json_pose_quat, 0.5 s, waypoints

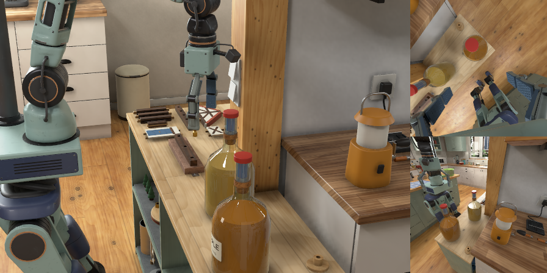R 387 -229 412, 1 0 -100, -51 -86 0, 138. Base. Camera 38 -1557 946, 24 89 -39, 97 -26 0
{"arm": {"position": [0.387, -0.229, 0.412], "rotation": [0.001, -0.964, 0.266, -0.002], "gripper": 0.138}, "base": [0.000, 0.000, 0.000]}

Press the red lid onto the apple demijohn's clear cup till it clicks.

{"done": true}
